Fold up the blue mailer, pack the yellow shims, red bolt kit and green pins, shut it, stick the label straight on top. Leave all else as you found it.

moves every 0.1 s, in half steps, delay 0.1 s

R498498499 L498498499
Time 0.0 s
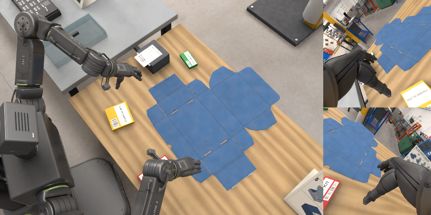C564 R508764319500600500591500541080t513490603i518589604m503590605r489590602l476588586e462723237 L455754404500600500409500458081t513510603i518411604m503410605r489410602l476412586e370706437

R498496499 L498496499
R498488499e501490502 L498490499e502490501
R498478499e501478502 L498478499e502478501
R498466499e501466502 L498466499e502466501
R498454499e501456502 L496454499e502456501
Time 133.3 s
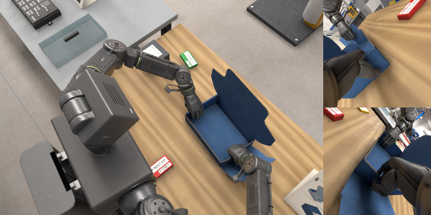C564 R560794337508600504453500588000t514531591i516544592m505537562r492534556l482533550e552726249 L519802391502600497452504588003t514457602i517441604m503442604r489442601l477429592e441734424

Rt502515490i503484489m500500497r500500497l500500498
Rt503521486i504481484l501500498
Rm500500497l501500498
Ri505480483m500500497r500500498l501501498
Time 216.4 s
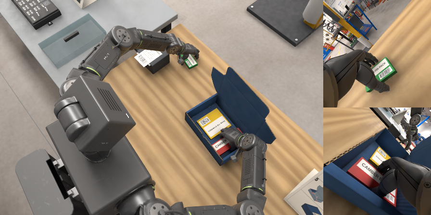C564 R556803357500600500445500583050t512507604i517570605m503571605r490571602l477574592e550733272 L520804465500600499412500452069t513501605i518420605m504420605r489419602l477419589e448716424

Rt500499500i500501500m500501500r500501500l500501500 Li500504500
R499500497t500499500i500502500m500502500r500502500l500502499 Lt500495500i500504500m500505500r500505500l500505500
Rt500499500i500502500m500503500r500503500l500503499 Lt500495500i500504500m500505500r500505500l500504500
Rt500498500i500503500m500503500r500504500l500504499 Li500504500m500505500r500505500l500504500
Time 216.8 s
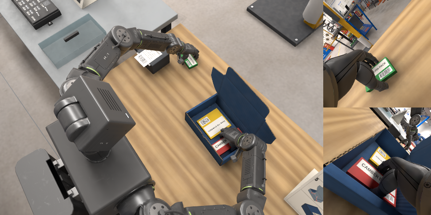C564 R556803357500600500445500583054t512505604i517572605m503572605r490572602l477575592e550733272 L520804465500600499412500452059t513496605i518425605m504425605r490425602l477431592e448716424

Rt500496500i500504500m500504500r500504500l500505498 Lt500496500i500504500m500505500r500505500l500505500
Rt500497500i500502500m500502500l500503499 Lt500496500i500505500m500505500r500505500
Rt500499500r499501500l500501500 Lt500496500i500505500m500505500r500505500l500504500
Lt499500500i500505500m500500499r500505500l500505500
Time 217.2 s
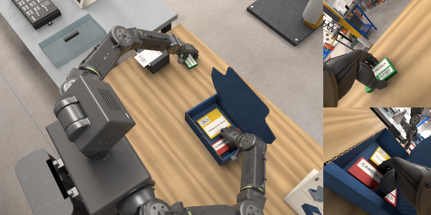C564 R557803357500600500445500583061t512502604i517576605m503576605r490576602l477578591e550733272 L520804465500600499412500452049t513492605i518430605m504431606r490431602l477437592e448716424

Li500502500m500499500r500499500l500505500
Lt500491499i500503499m500503499r500501500l500497500
Lt501481498i499507499m500506499r500502500
Lt502474496i499511499m500507499
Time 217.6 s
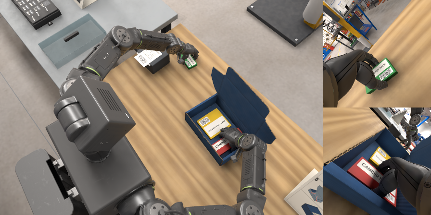C564 R557803357500600500445500583061t512502604i517576605m503576605r489577602l477578591e550733272 L520804465500600499412500452049t513493605i518432606m504431605r489433602l477441592e448716424

Lt501476496m500507499r500504499
L499496494t501476495i500513498m500509498l500501500
Li500514498
hold
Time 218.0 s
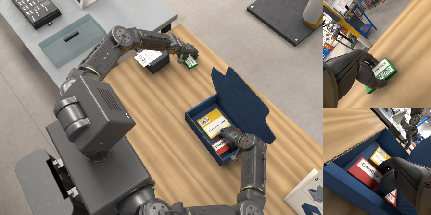C564 R557803357500600500445500583061t512502604i517576605m503576605r489577602l477578591e550733272 L520804465500600499412500452045t513489605i517432605m503432605r489433602l477436592e448716424

R498490499 Li500513498
R497478498
R498458496
R499432497
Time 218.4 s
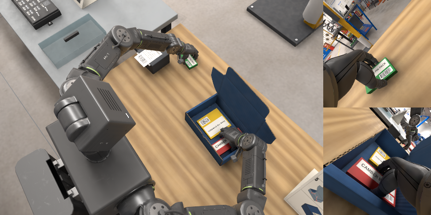C564 R556802357500600500445500583061t512502604i517576605m503576605r489577602l477578591e550733272 L520804465500600499412500452045t514490604i517433605m503433605r489433602l477437592e448716424

R499406497
R499388497e528448483
R499400497
R499436497 Lt499476495
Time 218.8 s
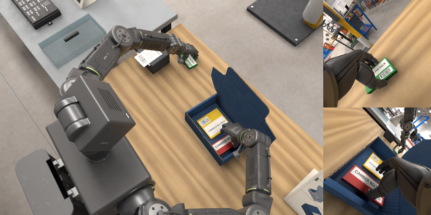C564 R556788357500600500445500583061t512502604i517576605m503576605r489577602l477578591e554727268 L520804465500600499412500452045t514490604i517433605m503433605r489433602l477437592e448716424

hold
R499490497
hold
hold
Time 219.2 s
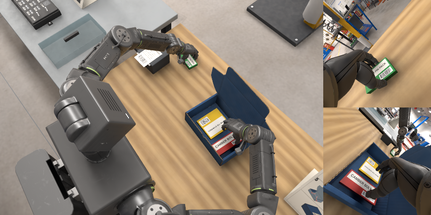C564 R556780357500600500445500583061t512502604i517576605m503576605r489577602l477578591e556723267 L520804465500600499412500452045t513490604i517433605m503433605r489433602l477437592e448716424

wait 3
R499498497
hold
hold
R498482460503512502500 L498480496
R499466422508522503500 L498458496
R497454392511530505500 L498420489
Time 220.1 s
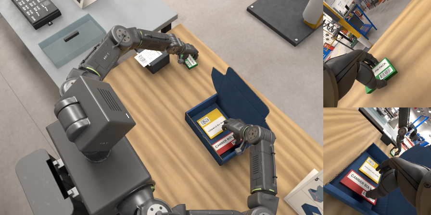C564 R557779355500600501446499584061t512502604i517576605m503576605r489577602l477578591e556722265 L520804465500600499412500452045t513490604i517433605m503433605r489433602l477437592e448715424

R496450382513532506500 L496388481
R496450382514532507500 L494368477
R497452385514532507500 L492368476
R497452385513532506500 L493406481
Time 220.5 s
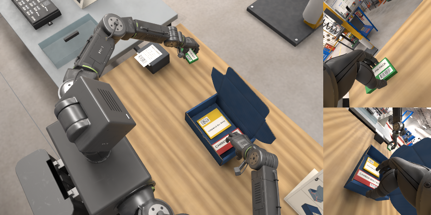C564 R556771337498600508462492592061t512502604i517576606m503576605r489577602l477578591e553718241 L520788464500600500412500452045t513490604i517433605m503433605r489433602l477437592e441703429

R497454392513530506500 L496450488
R497468421508522506500 L499482494
hold
hold
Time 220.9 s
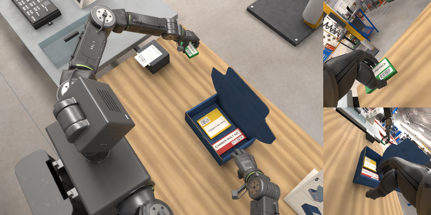C564 R556763320497599516479483596061t512502604i517576606m503576605r489577602l477578591e545709221 L519776461500600500412500452045t513490604i517433605m503433605r489433602l477437592e436696430

hold
R498498499
hold
hold
